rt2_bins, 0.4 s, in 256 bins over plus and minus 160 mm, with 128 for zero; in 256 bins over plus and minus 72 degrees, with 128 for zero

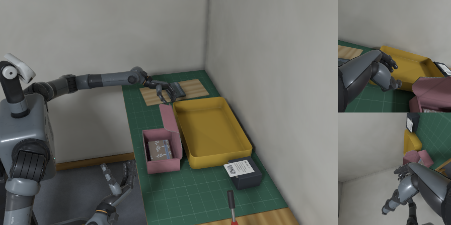R 349 -316 1107, 7 74 67, 81 35 -47, 96, tips 17 -13 122, 29 106 123, 6 107 125, -18 107 121. L 713 255 924, 17 -78 -61, -98 -22 1, 35, tips 17 -21 123, 26 -73 125, 6 -72 124, -15 -73 121. Base. Camera 266 -1124 1912, 25 77 -59, 95 -31 0

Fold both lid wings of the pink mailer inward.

0 183 113 154 185 159 149 0 128 128 128 128 128 128 128 128 128 128 128 128 128 128 128 128 128 128 163 128 128 128 128 128 128 128 128 128 128 128 128 128 128 128
